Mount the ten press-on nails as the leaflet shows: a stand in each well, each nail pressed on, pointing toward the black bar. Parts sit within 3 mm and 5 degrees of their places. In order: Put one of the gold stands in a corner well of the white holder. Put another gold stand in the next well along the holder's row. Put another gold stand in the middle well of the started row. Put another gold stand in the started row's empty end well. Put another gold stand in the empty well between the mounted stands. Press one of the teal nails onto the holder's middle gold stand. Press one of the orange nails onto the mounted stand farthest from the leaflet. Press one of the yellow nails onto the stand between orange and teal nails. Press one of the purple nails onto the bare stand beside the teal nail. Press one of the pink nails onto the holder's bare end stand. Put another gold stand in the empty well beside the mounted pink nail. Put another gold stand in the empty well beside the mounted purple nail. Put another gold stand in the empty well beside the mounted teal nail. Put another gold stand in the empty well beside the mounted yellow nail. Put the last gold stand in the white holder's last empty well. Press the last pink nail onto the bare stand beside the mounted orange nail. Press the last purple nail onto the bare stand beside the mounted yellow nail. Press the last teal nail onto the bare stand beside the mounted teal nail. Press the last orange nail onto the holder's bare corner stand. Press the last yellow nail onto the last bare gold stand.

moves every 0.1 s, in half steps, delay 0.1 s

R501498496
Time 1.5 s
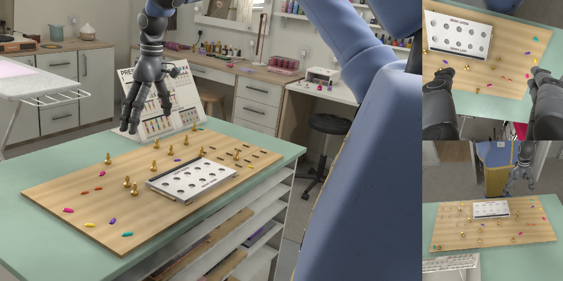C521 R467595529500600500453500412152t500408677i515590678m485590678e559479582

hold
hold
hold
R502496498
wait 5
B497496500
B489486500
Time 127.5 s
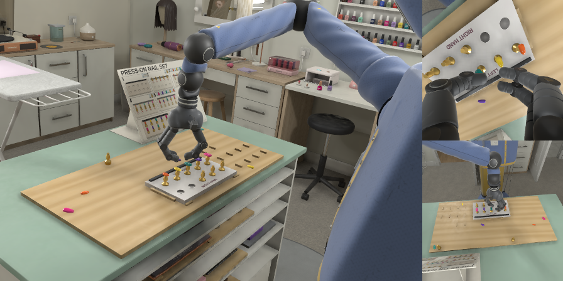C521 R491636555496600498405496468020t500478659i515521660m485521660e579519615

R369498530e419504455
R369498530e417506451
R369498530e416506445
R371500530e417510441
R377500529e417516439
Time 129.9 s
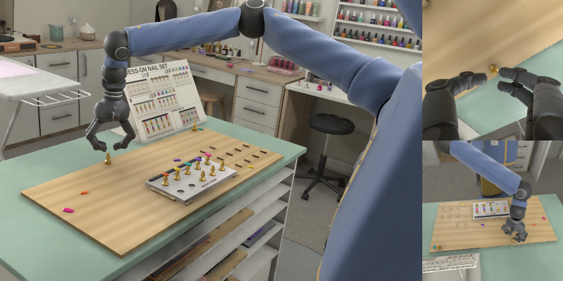C521 R430641571496600499405496468020t500478659i515521660m485521660e538526589

R500532498
R500532500
R502526500
R502518498
R502508498
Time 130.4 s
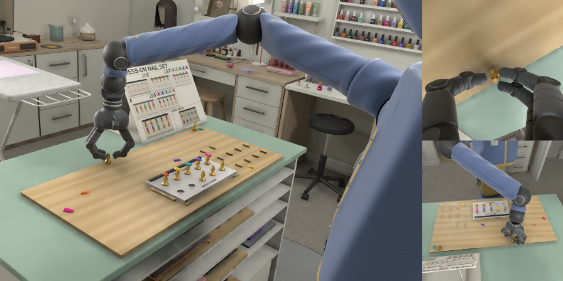C521 R430649571496600499405496468020t500478659i515521660m485521660e537531589

hold
hold
Rt500506500i500496500m500496500
Rt500507500i500495500m500495500
hold
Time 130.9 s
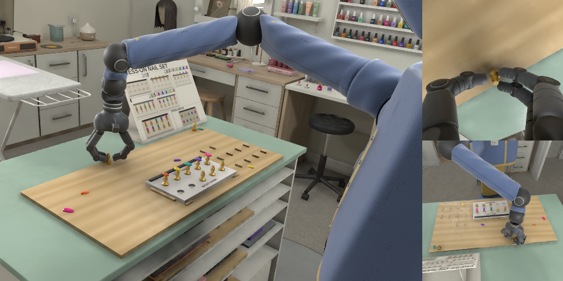C521 R430651571496600499405496468016t500481659i515519660m485519660e537532590

Rt500504500i500495500m500495500
Rt500503500i500495500m500495500
Rt500503500i500495500m500495500
Rt500504499i500495500m500495500
Rt500499499i500495500m500495500
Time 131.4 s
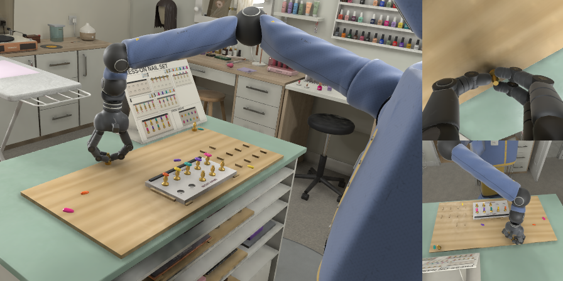C521 R430651571496600499405496468003t500487659i515512660m485512660e537532590

Ri500495500m500495500
Rt500501499i500500499m500500499
hold
hold
R502490498
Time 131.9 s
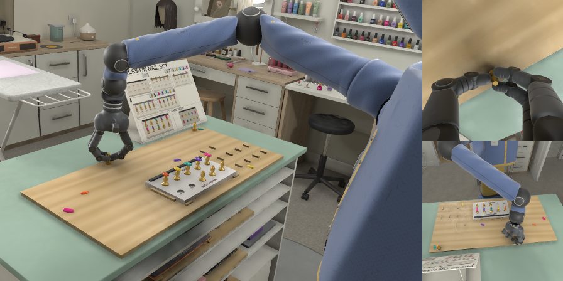C521 R430651571496600499405496468001t500487659i515511660m485510660e537532590

R506478497
R526452489e519468508
R551430480e540450521
R583426466e562448538
R611440454e573458548
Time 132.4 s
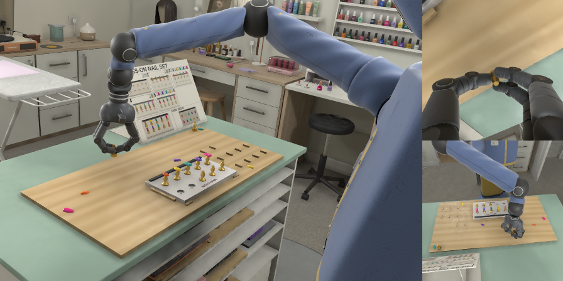C521 R437640568495600500405495468001t500487658i515511660m485511660e542525592

R626462447e576470550
R628484446e571486547
R628498446e563496542
R630500444e562496538
R630500444e558498534
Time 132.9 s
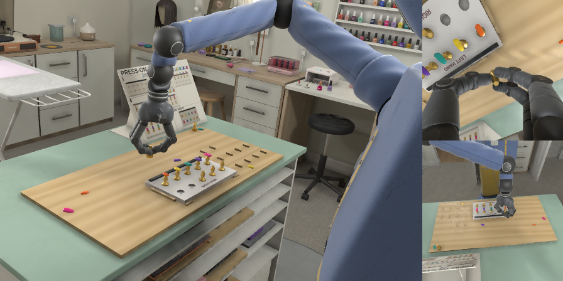C521 R470633553494600500405495468001t500487658i515511660m485511660e563517605

R628502446e555500531
R617510450499500496500e541506525
R596524458e526512519
R564546470e506528513
R535558482e493536509
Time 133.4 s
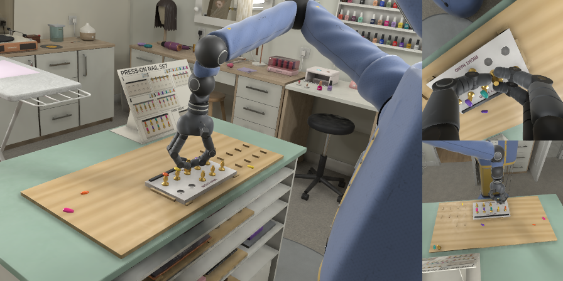C521 R500637540495600500405495468001t500487658i515511660m485511660e577518613

R513550492e489530505
R504530497
R502512498
hold
hold
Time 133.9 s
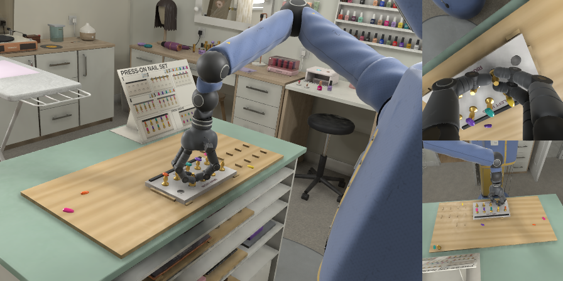C521 R503646539496600499405496468001t500487658i515511660m485511660e575524614

hold
hold
R499498496
hold
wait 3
R502502500
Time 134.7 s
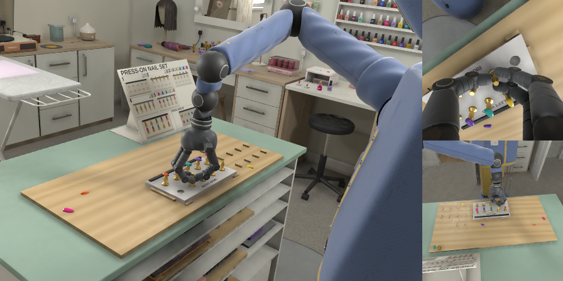C521 R502646539496600499405496468001t500487658i515511660m485511660e575524614

R502504500
R500504498
R500502498
R500504498
R500504498
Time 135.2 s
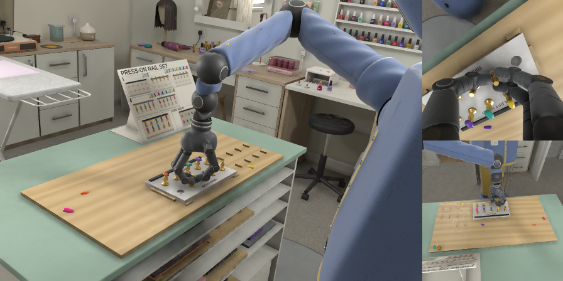C521 R502647539496600499405496468001t500487658i515511660m485511660e575525614

R502504498
R502504498
R500504498
R500502498
hold
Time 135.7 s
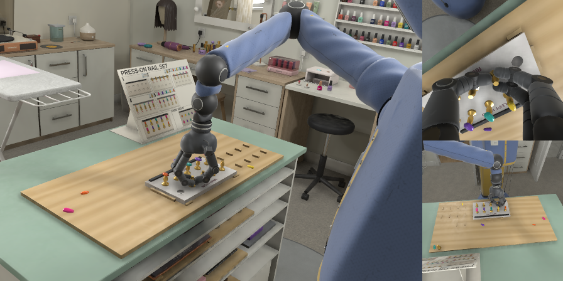C521 R502649539496600499405496468001t500488658i515511660m485511659e574526614

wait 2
Rt500496500i500503500m500504500
Rt500492501i500508501m500508501
Rt500491502i500509501m500509501
Rt500494500
hold
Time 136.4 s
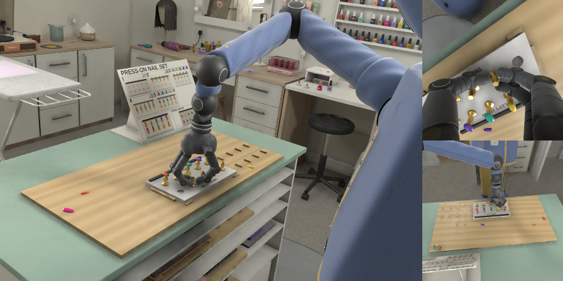C521 R502649539496600499405496468013t500481659i515517660m485517660e574526615

hold
hold
R500494498
R500486498
R502468502
R501446508e524468503
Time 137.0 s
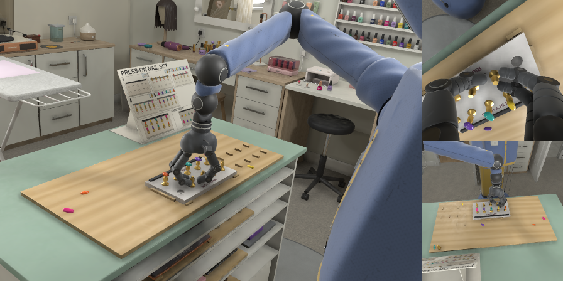C521 R502648539496600499405496468019t500479658i515520660m485520660e575526615

R500442532500502500500e539466509
R498456566500506500500e556480519
R496476598500508500500e567500529
R495488620500510500500e573512531
R495496632500510500500e571514529
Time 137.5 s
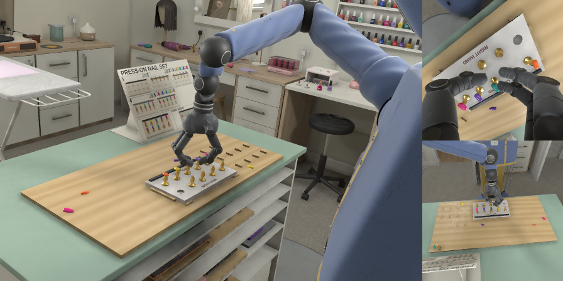C521 R502637553495600499404495471019t500479658i515520660m485520660e587520618

R495500634502510500500e563516526
R495498634502512500500e556514521
R495498636502512500500e548514516
R493498634504510501500e541512513
R493498634504510501500e531510510
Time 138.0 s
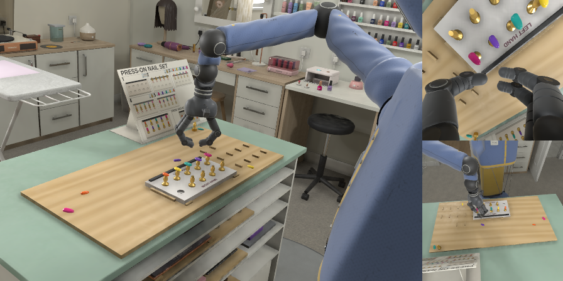C521 R501637589496600498402495481019t500479658i515520660m485520660e604525625

R495498634502512500500e523506507
R493496634502512500500
R493496634504510501500
R493498636504510501500e500508502
R495498634504512501500e490504499
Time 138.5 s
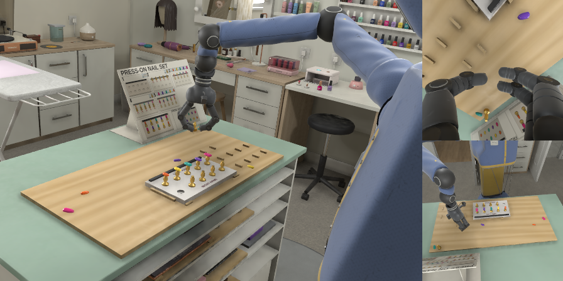C521 R501636626496600498401496491019t500479658i515520660m485520660e610528627

R493498632504510501500e482506498
R494500624504510501500e474508497
R494506610504510501500e469508494
R494512582
R496516546504504501500
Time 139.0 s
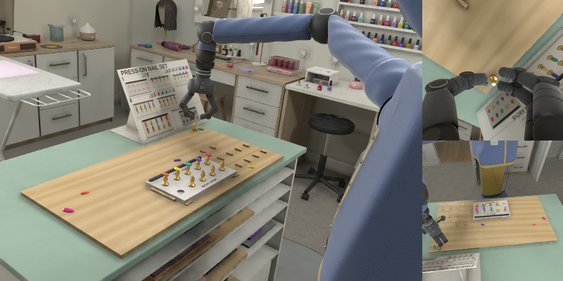C521 R500637661496600499400496501019t500479658i515520660m485520660e604529626

R498514518
R499506504
hold
hold
hold
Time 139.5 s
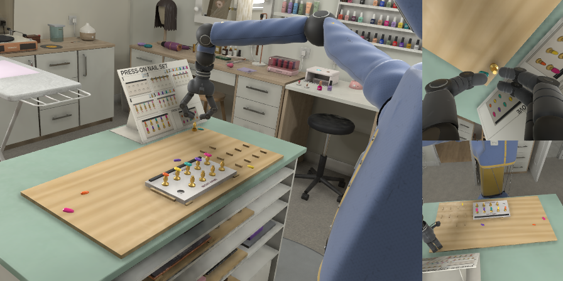C521 R500641668496600500400496502019t500479658i515520660m485520660e601531626

hold
R499504496
R499514496
R499526496
R499532496
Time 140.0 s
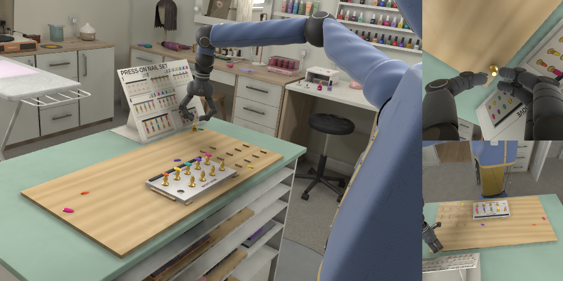C521 R499643668496600501400496502019t500479658i515520660m485520660e601532626

R501530496
R501524496500500500500
R500516498
R500508498
R500500498
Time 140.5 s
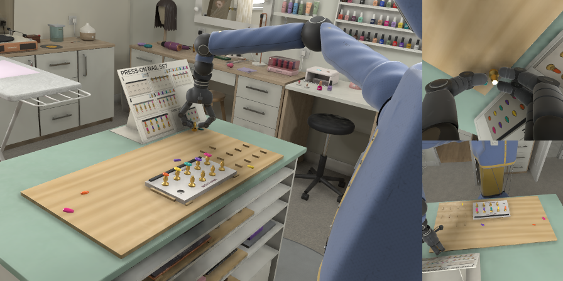C521 R499650668496600500400496502019t500479658i515520660m485520660e600536626

hold
Rt500505501i500495500m500495500
Rt500506501
Rt500506500i500494500m500495500
Rt500504500i500494500m500494500
Rt500503500i500494500m500495500
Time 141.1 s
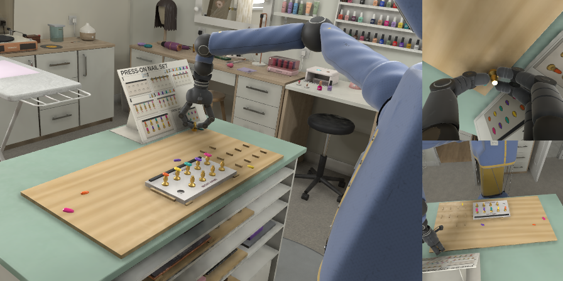C521 R499651668496600500400496502009t500484659i515516661m485516660e600537626

Rt500503500i500494500m500495500
Rt500504499i500494499m500494499
Rt500500499i500499499m500499499
hold
hold
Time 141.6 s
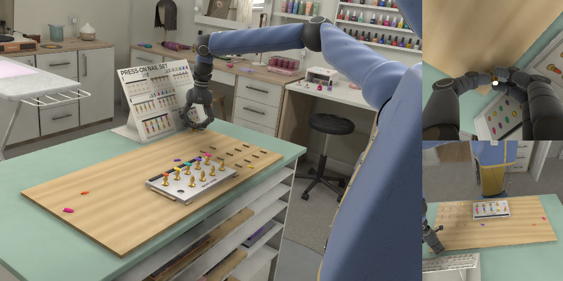C521 R499651668496600500400496502000t500487659i515510661m485509660e600537626

R501490496t500502499i500498499m500499500
R501478490
R500450470500498500500e510472497
R499426445e519460496
R499412409500496500500e529452496
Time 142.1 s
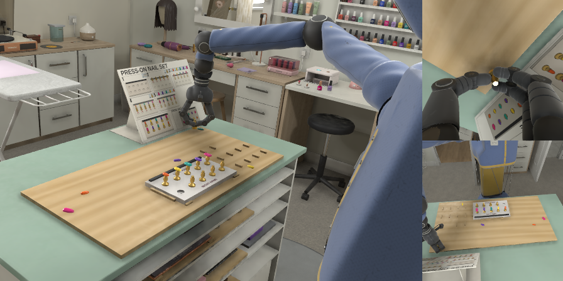C521 R499646665496600500400496502001t500487659i515510660m485509660e601534626

R501418379500494498500e527458495
R499440363498492498500e519470496
R498466357498492498500e508482497
R500486357498492498500e501486496
R500494357498492498500e488466486
